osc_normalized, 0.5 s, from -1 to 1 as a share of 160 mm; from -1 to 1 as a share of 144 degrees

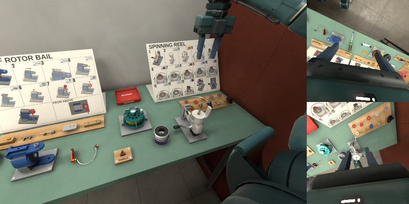R 433 -442 281, -1 0 -100, -40 -92 0, 41. L 379 366 354, 0 0 -100, 0 100 0, 110. Base. Head -29 38. Camera 105 -41 441, 69 -38 -62, -48 -88 0

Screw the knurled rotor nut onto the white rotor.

[0.028, -0.023, -0.706, 0.000, 0.002, 0.214, 0.38, 0.000, 0.000, 0.000, 0.000, 0.000, 0.000, -1.00, 0.000, 0.000, 0.000, 0.000, 0.000]
